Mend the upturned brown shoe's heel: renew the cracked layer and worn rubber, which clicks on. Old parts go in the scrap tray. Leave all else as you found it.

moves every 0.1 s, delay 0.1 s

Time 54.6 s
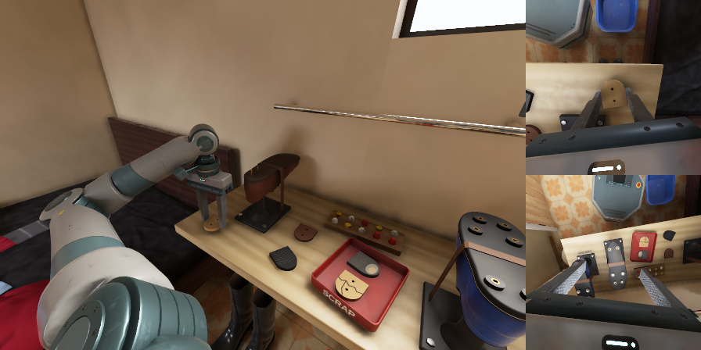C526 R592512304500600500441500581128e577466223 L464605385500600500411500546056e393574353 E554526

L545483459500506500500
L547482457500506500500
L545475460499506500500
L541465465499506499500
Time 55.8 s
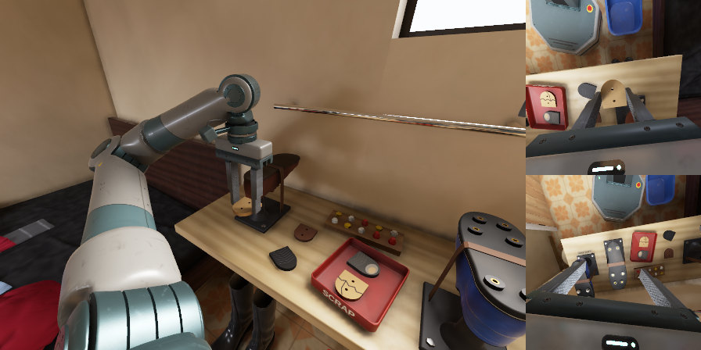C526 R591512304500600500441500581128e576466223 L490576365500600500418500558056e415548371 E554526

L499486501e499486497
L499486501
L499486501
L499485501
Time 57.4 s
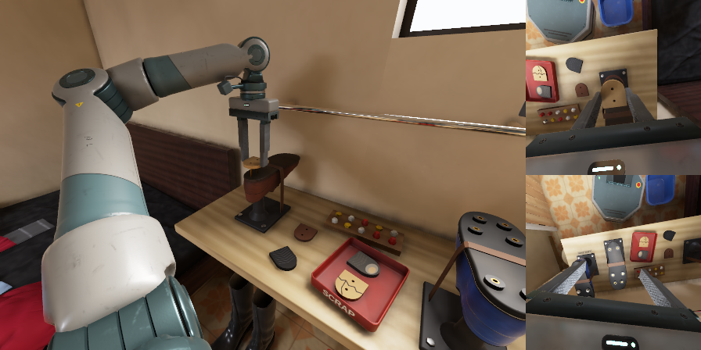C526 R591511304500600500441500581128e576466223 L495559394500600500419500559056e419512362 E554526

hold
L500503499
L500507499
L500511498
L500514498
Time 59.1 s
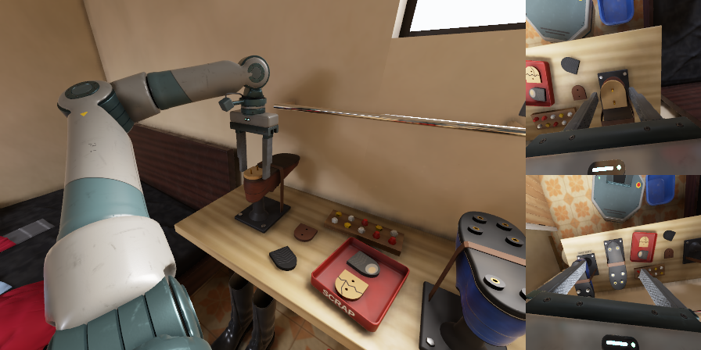C526 R591511304500600500441500581128e576466223 L495567394500600500419500559073e418517364 E554526

L507459498501504500500
L514456496501509499500
L523467493502514499500
L530482492502519498500
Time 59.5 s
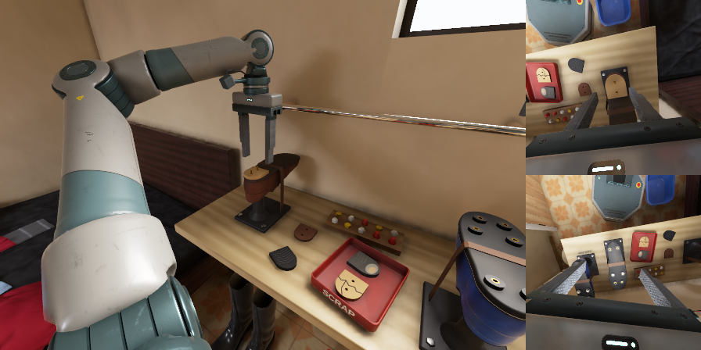C526 R591511304500600500441500581128e576466223 L498554394501600500423500564073e421509361 E554526

L535497490502521498500
L537506489502521498500
L540517486502519498500
L542527483501514498500
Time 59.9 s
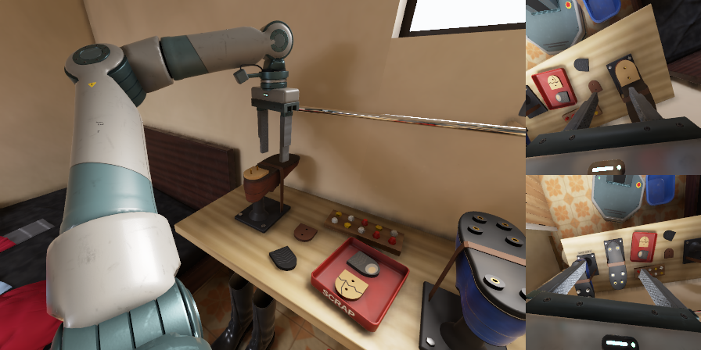C526 R591511304500600500441500581128e576466223 L510553391503600502442500581073e429502361 E554526

L538539481500504499500
L532548480499494500500
L525555481499485500500
L521558483499481500500e523505511
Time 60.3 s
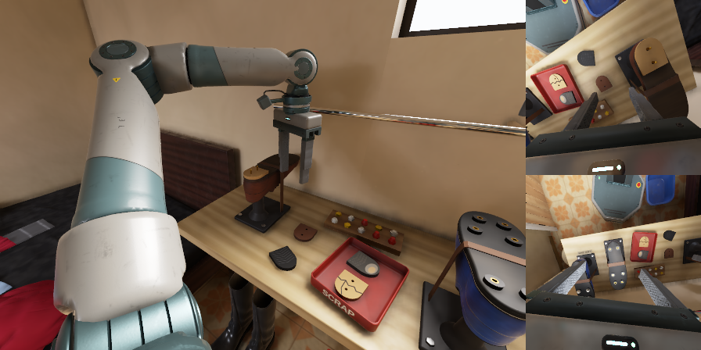C526 R591511304500600500441500581128e576466223 L523568384502600502445500583073e438501364 E554526

L518560485499479501500e525506512
L517560486498479501500
L514557489498482501500
L510552491498486500500
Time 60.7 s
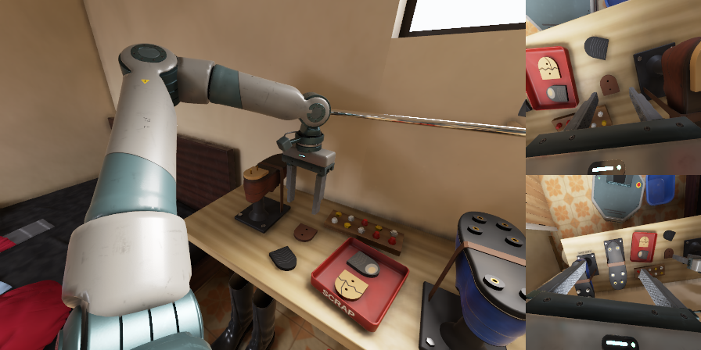C526 R591511304500600500441500581128e576466223 L530589380500600501426499567073e447502368 E554526

L505540494499492500500
L503527496500496499500
L501514498
L500507499
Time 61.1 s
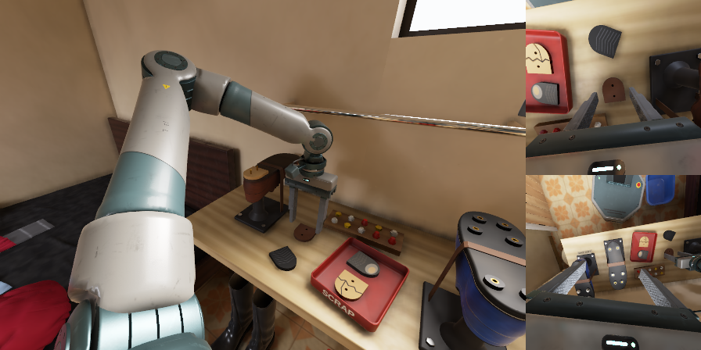C526 R591511304500600500441500581128e576466223 L532603378500600500420500559073e453504371 E554526

L500502499
hold
L500499499
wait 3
L499504499
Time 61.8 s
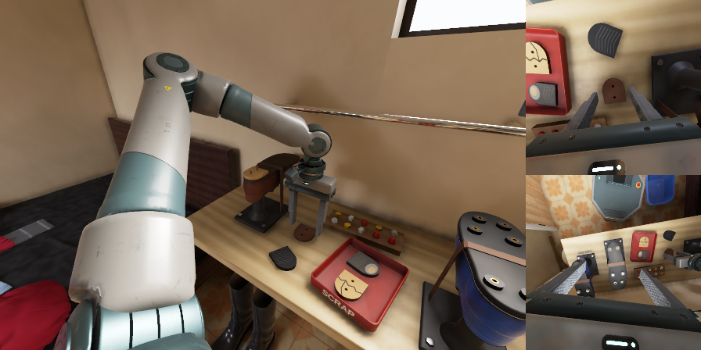C526 R591511304500600500441500581128e576466223 L533605378500600500420500559073e454505371 E554526

L499510499
L499513499
L500512499
L500507499
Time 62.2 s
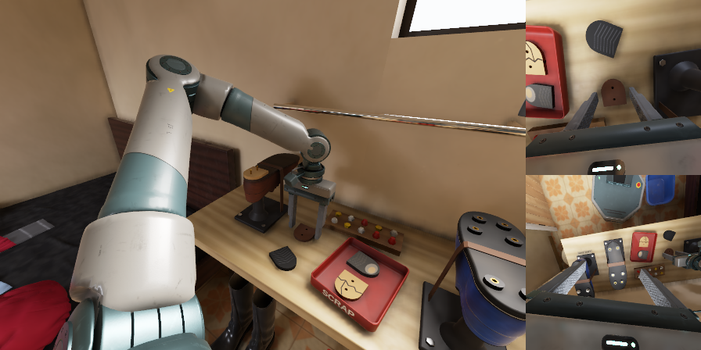C526 R591511304500600500441500581128e576466223 L532609378500600500420500559073e454506372 E554526

hold
hold
L500499499500500500460
L500499499500500500460
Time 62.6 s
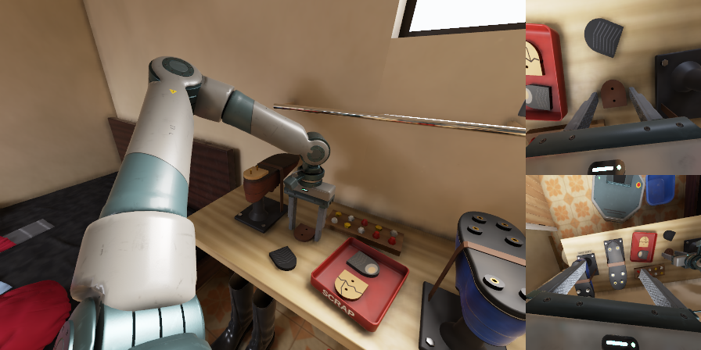C526 R591511304500600500441500581128e576466223 L532610378500600500420500559073e455507372 E554526

L500499499500500500460
L500499499500500500490
L499496499500500500490
L499482499500500500490
L497465499
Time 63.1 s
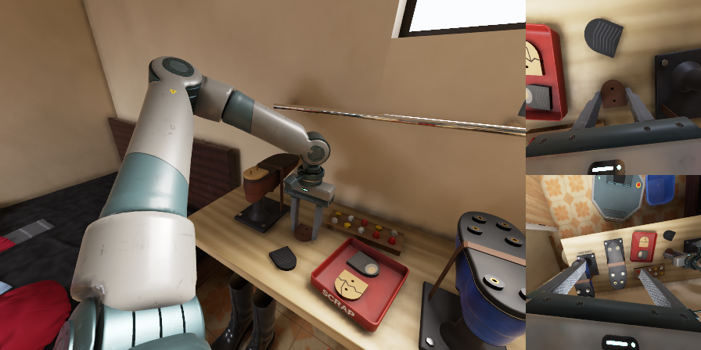C526 R591511304500600500441500581128e576466223 L532610378500600500420500559056e455507372 E554526

L492448501
L486438502
L481434504
L478434505
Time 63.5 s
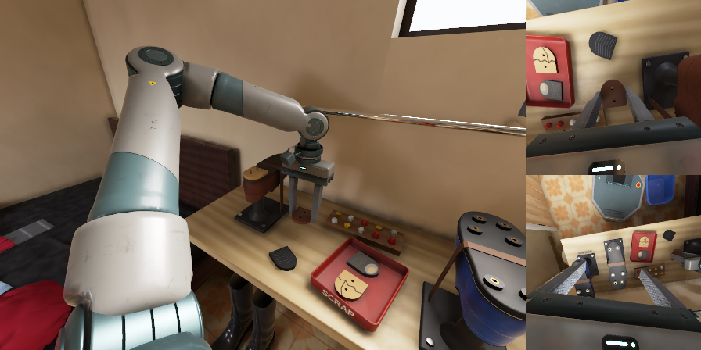C526 R591511304500600500441500581128e576466223 L529592379501600500420501559056e448503369 E554526

L476435506
L475436506
L472438508e479493487
L467442511e478497489
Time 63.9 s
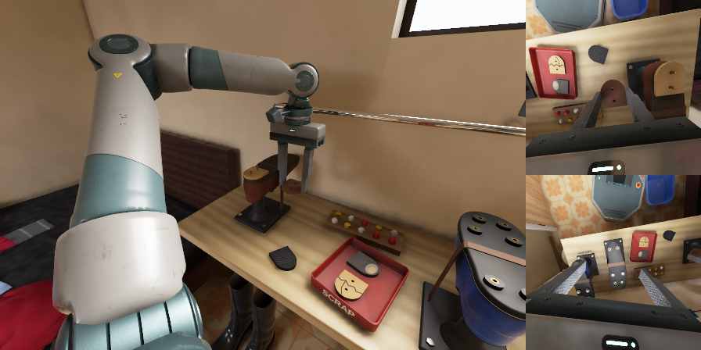C526 R591511304500600500441500581128e576466223 L521569382501600500420501559056e439499363 E554526

L458453517
L450467523
L448484526
L452499524
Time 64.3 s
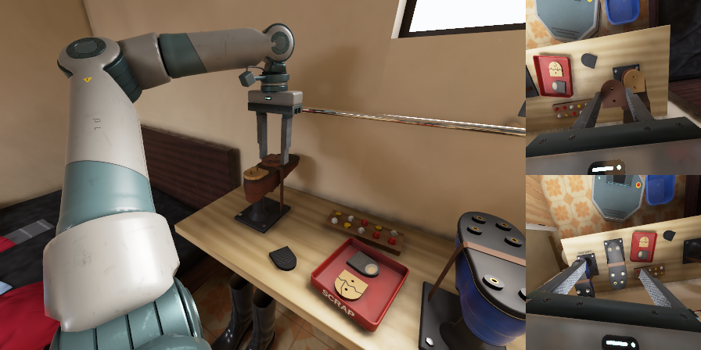C526 R591512304500600500441500581128e576466223 L506553388501600500420501559056e428500360 E554526

L467513517
L482521508
L494518503
hold
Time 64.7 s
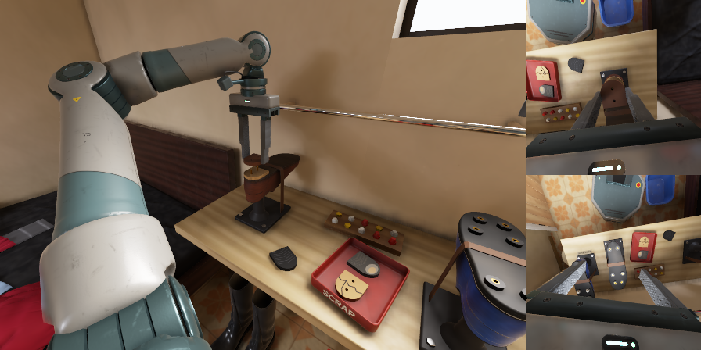C526 R591512304500600500441500581128e576466223 L495558394501600499420501559056e420509360 E554526

L500502499
hold
hold
L500502499
L500505499
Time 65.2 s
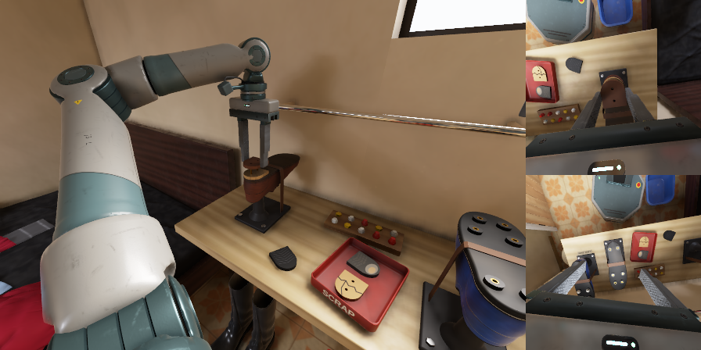C526 R591512304500600500441500581128e576466223 L495559394500600500420500559056e419511361 E554526

L499508499
L499509499
L499511499
L500512498
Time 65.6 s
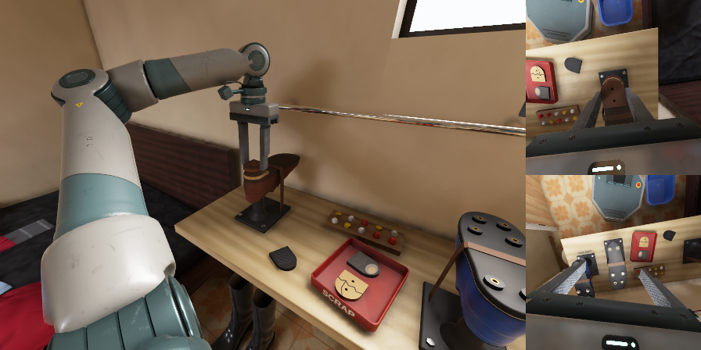C526 R591512304500600500441500581128e576466223 L495562394500600500420500559056e419513362 E554526

L500509498
hold
hold
L500501499500500500517
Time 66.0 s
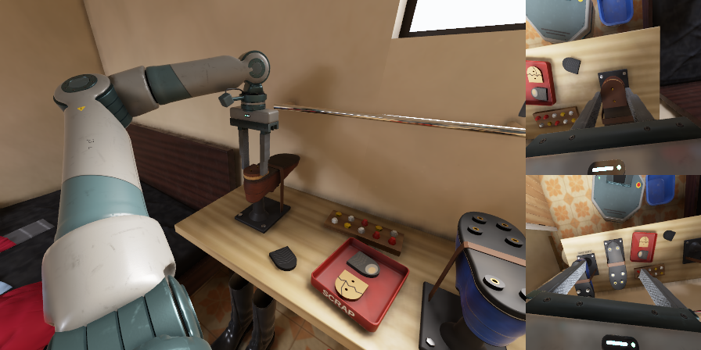C526 R591512304500600500441500581128e576466223 L495565394500600500420500559056e418514363 E554526

hold
L500500499
hold
L500495498
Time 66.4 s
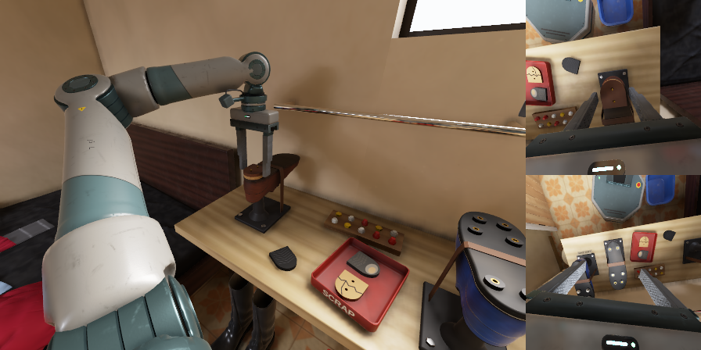C526 R591512304500600500441500581128e576466223 L495566394500600499420500559073e418515363 E554526

L500484498
L500471497500498500500
L500464491500492500500
L501465485500486501500
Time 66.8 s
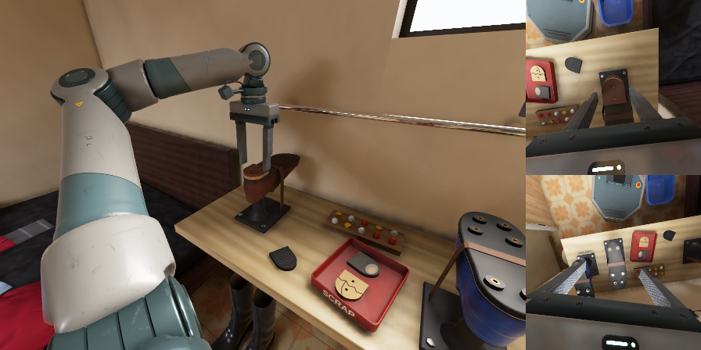C526 R591512304500600500441500581128e576466223 L495560394500600499419500558073e419512361 E554526

L502476480499482501500
L503488477499479501500e501488492
L503500476499478500500e498494494
L504507476499478500500e496496495
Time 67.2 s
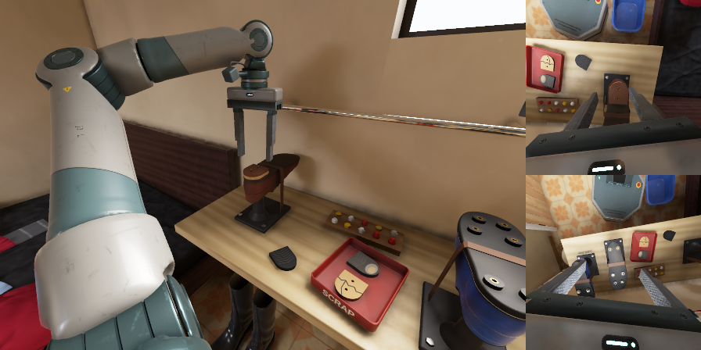C526 R591511304500600500441500581128e576466223 L496552387499600499408500538073e420504357 E554526

L505512475499478500500
L507517473499478500500
L510524472499478500500
L513530471499478500500
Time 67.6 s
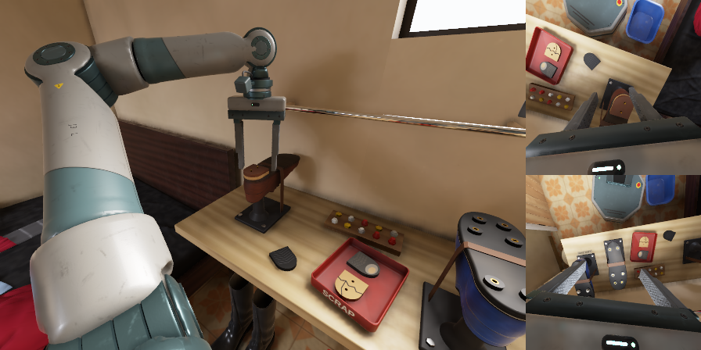C526 R591512304500600500441500581128e576466223 L498558379499600498401500512073e418503355 E554526

L517538469500479500500
L520544468501480500500
L522549468501481499500
L522551468501482499500
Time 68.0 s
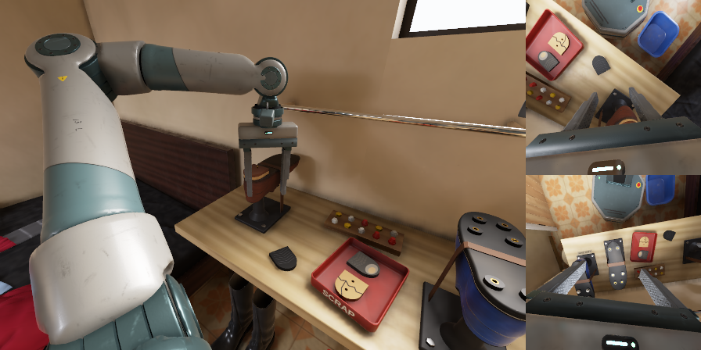C526 R591512304500600500441500581128e576466223 L504572368499600498401499486073e421500354 E554526

L522551469501482499500
L521550470501483500500e536489510
L518550474500485499500
L515548480500489499500
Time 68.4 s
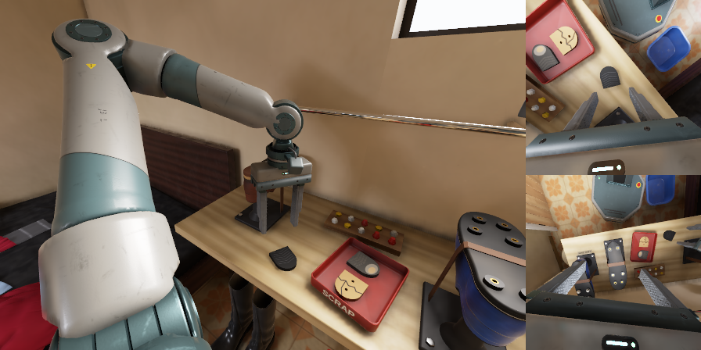C526 R591512304500600500441500581128e576466223 L512591358499600500407499465073e431495356 E554526

L509538487500494499500
L504526493500497499500
L501514497
L500507498
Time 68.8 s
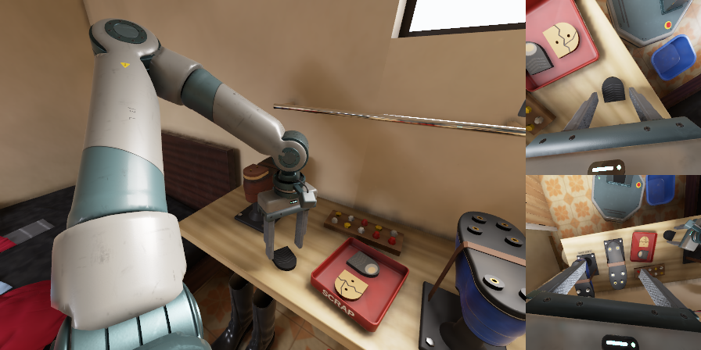C526 R591512304500600500441500581128e576466223 L515604354500600500410500457073e441494360 E554526

hold
hold
hold
hold
L500499500
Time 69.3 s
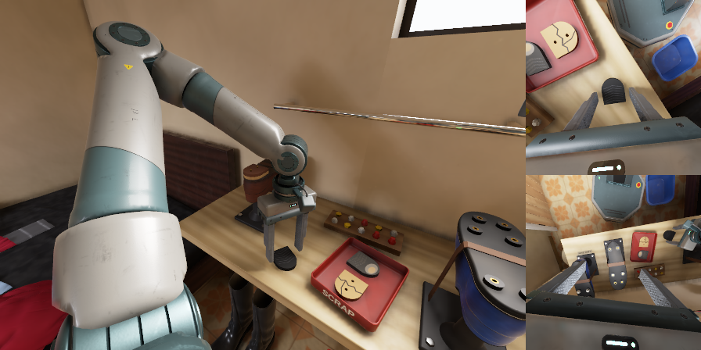C526 R591512304500600500441500581128e576466223 L515605354500600500410500457073e442495361 E554526

L500502499
L500508499
L500512498
L500512498
L500509498
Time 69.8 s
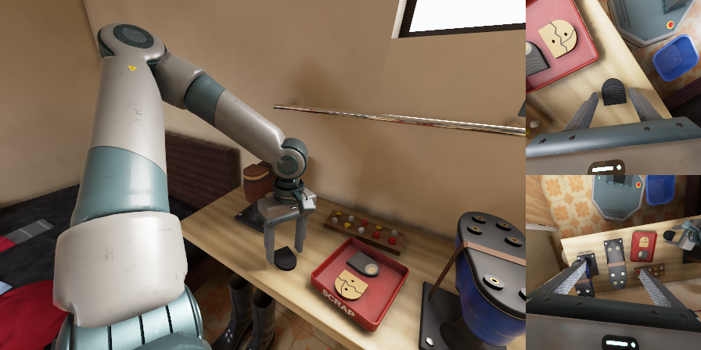C526 R591511304500600500441500581128e576466223 L515607354500600500410500457073e443495362 E554526

hold
L499501499500500500460
L499499499500500500460
L500499499500500500460
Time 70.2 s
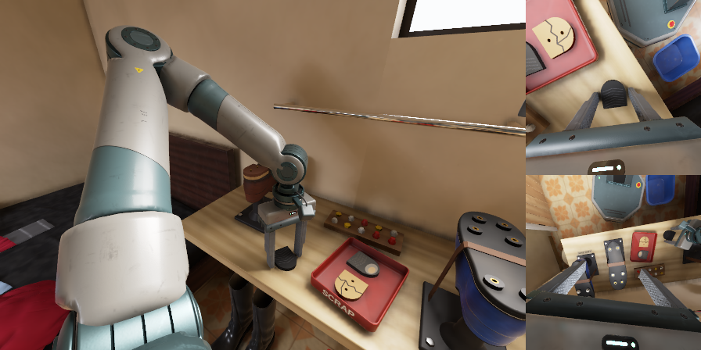C526 R591512304500600500441500581128e576466223 L515610354500600500410500457057e444496363 E554526

L500499499501500500490
L500491500501500500490
L499476500500500500490
L495459504500501500500
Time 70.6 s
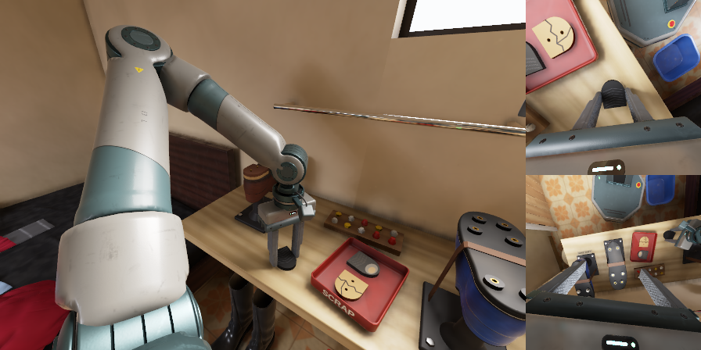C526 R591512304500600500441500581128e576466223 L515609354500600500410500457054e444496363 E554526

L489447510500504500500
L483443516501506500500
L479443520501508501500
L477443523501509501500
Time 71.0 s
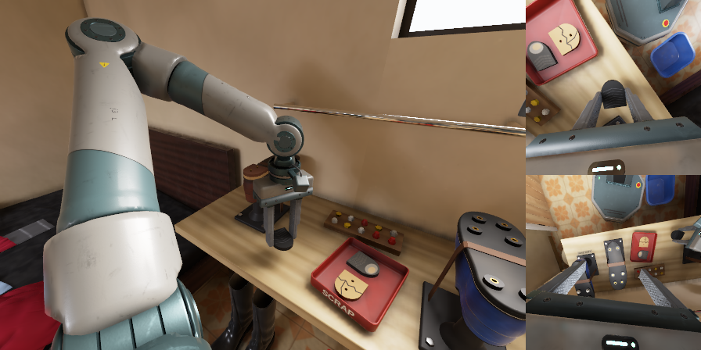C526 R591511304500600500441500581128e576466223 L512593357501600500408501460054e432494357 E554526

L476443524501509501500e470507488
L476444525501510501500e475507490
L475445526501511501500e481506491
L477447530501517501500e487507496
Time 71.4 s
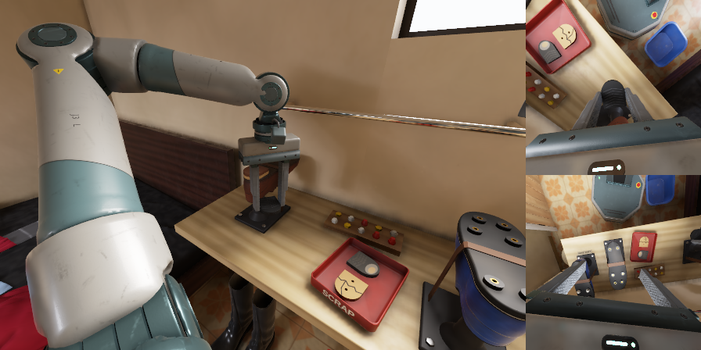C526 R591512304500600500441500581128e576466223 L504573366501600501404501471054e420497352 E554526

L480451535501526501500
L484460541501536501500
L489471544500544501500
L494485543500547501500
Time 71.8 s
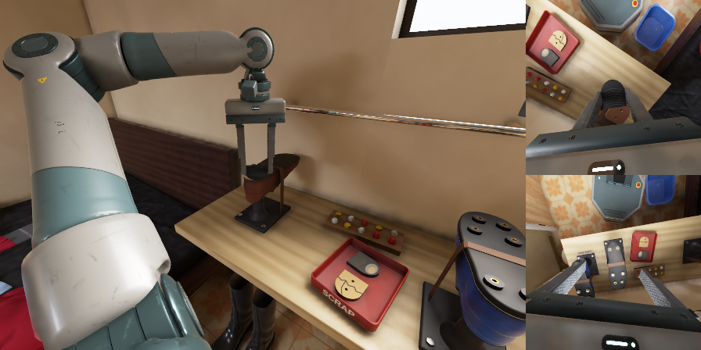C526 R591511304500600500441500581128e576466223 L497556378501600501400501500054e416501352 E554526

L497498539500545501500
L498510530501536501500
L499519518501523501500
L500520508501511500500
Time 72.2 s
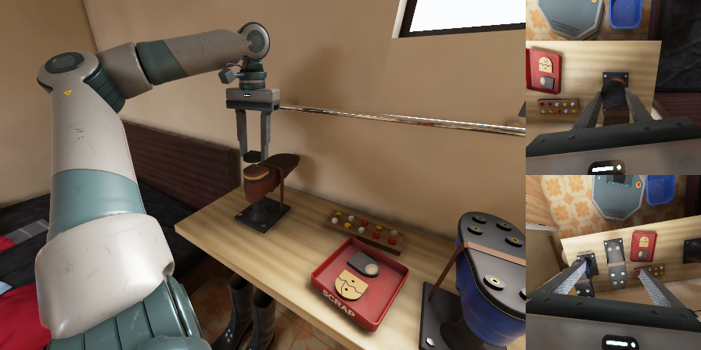C526 R591512304500600500441500581128e576466223 L495554392500600499414501551054e419507359 E554526

hold
L500504499
hold
hold
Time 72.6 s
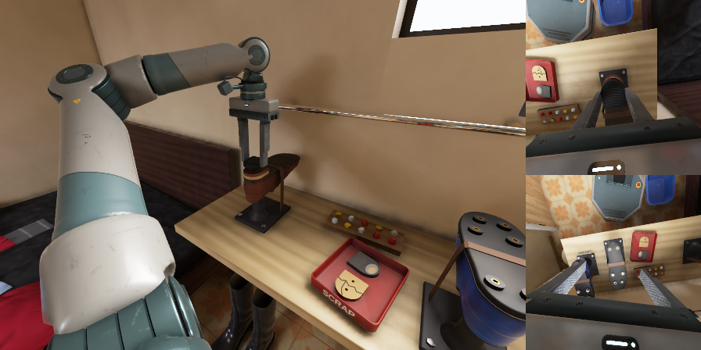C526 R591511304500600500441500581128e576466223 L495559394500600500419500559055e419510361 E554526

hold
L499502499
L499505499
L500507499
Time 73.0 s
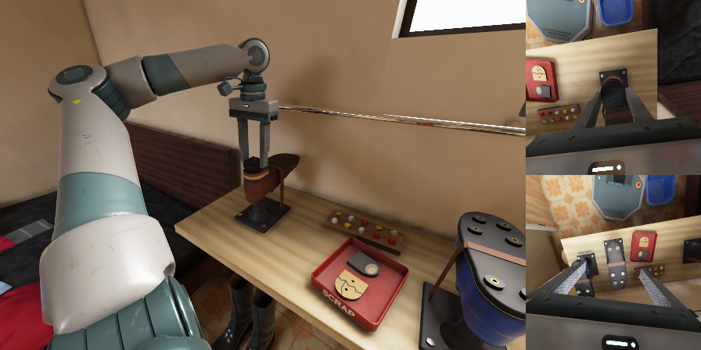C526 R591511304500600500441500581128e576466223 L495560394500600500419500559056e419511361 E554526

L500507498
L500508498
L500509498
L500507499500501500500
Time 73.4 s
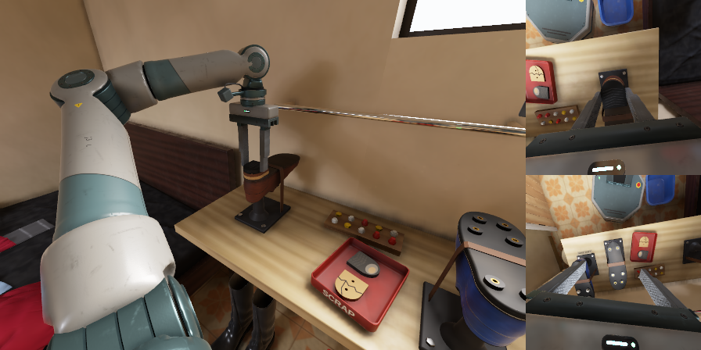C526 R591511304500600500441500581128e576466223 L495563394500600500419500559057e418513362 E554526

hold
hold
hold
hold
L500511499
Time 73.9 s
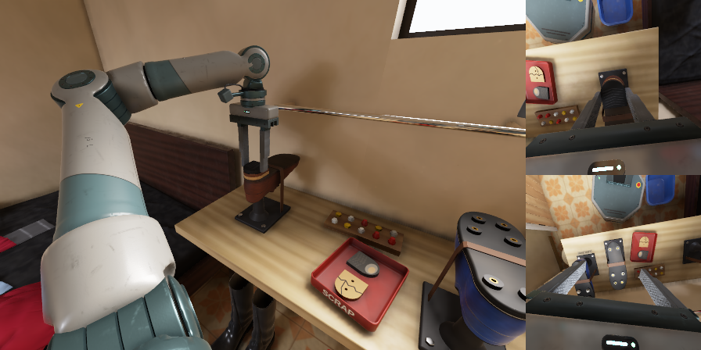C526 R591512305500600500441500581128e576466224 L495563395500600500420500559057e418513362 E554526

L500514499
L500515499
hold
L500511499
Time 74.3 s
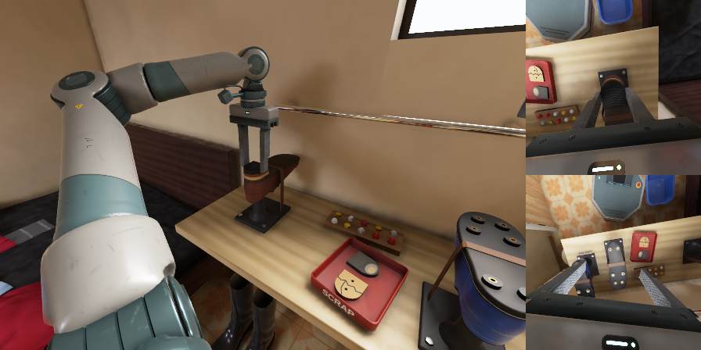C526 R591512305500600500441500581128e576466224 L495563395501600501420500559057e418513363 E554526

L500505499
L500500498
L500496498
L500495498
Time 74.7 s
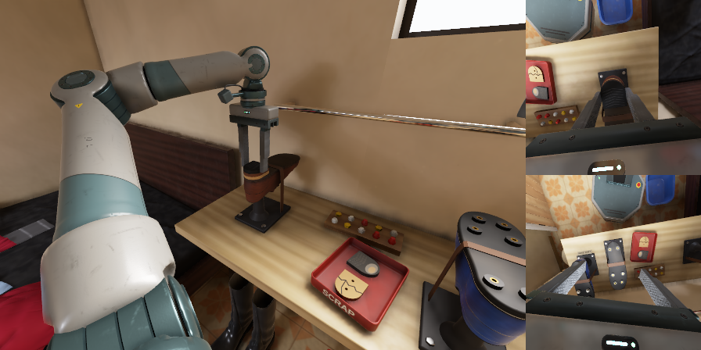C526 R591512305500600500441500581128e576466224 L495563395500600501420500559057e418513362 E554526

hold
hold
hold
hold
L500495498500500500521
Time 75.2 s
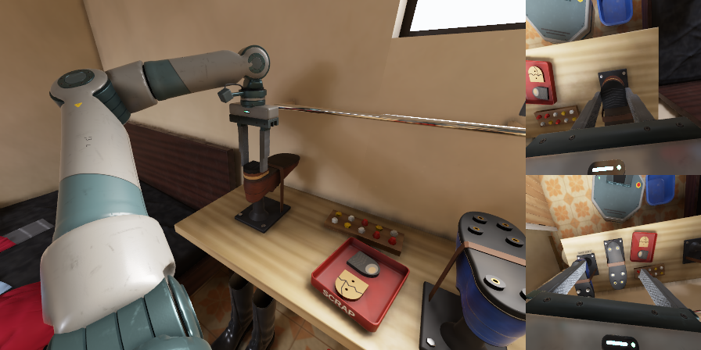C526 R591511304500600500441500581128e576466223 L495563394500600500420500559057e418512361 E554526

hold
hold
hold
L500493499
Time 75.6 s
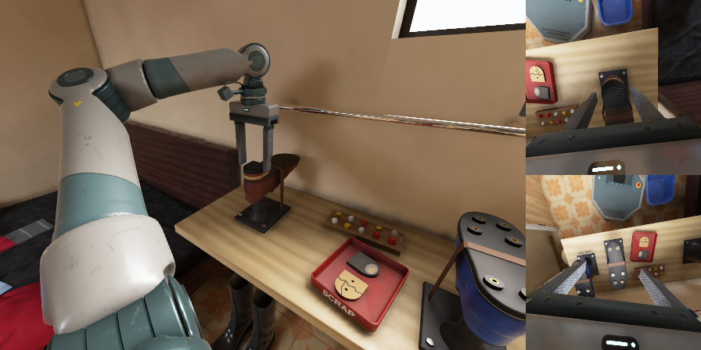C526 R591511304500600500441500581128e576466223 L495562394500600500420500559078e418512361 E554526

L499479499
L496463494e504477488
L490453485e499468478
L482454474e490465468
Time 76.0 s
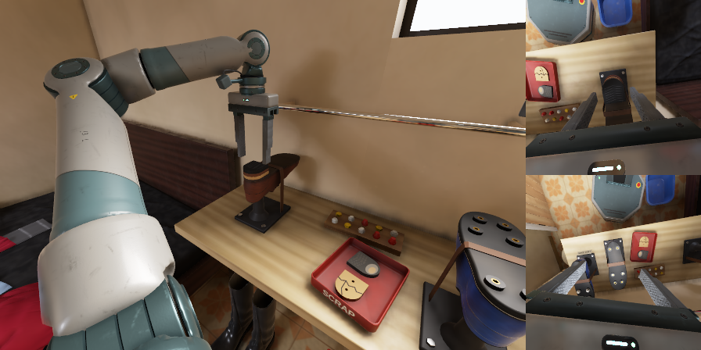C526 R591512304500600500441500581128e576466223 L494554393500600500420500559078e419508359 E554526

L473462464e480468460
L471473461e476477461
L474481465e478488470
L482488475
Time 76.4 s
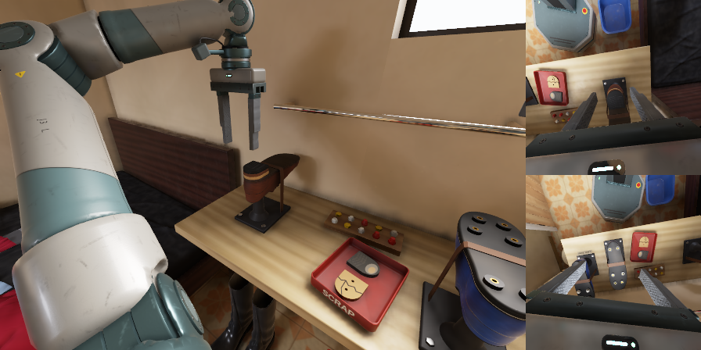C526 R591511304500600500441500581128e576466223 L486541382500600501420500559078e413497347 E554526

L490493486
hold
hold
hold
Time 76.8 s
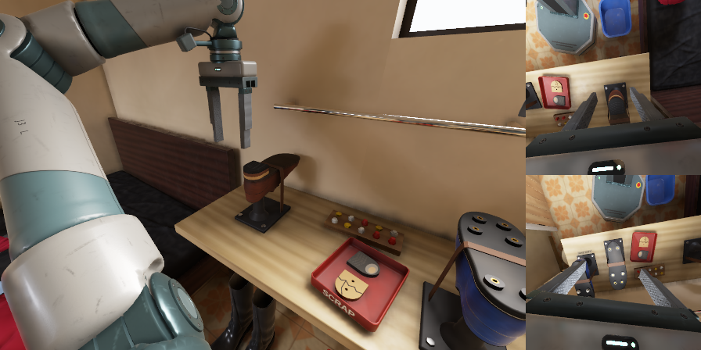C526 R591512304500600500441500581128e576466224 L482539377500600500420500559078e409496342 E554526

L500499499
hold
hold
hold
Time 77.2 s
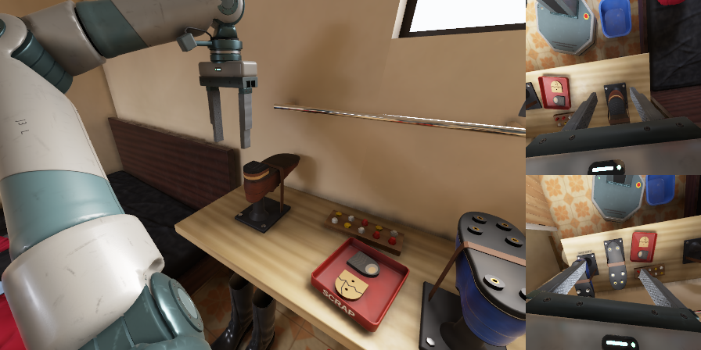C526 R591511304500600500441500581128e576466223 L482539377500600500420500559078e409496342 E554526

L500499499
hold
hold
hold
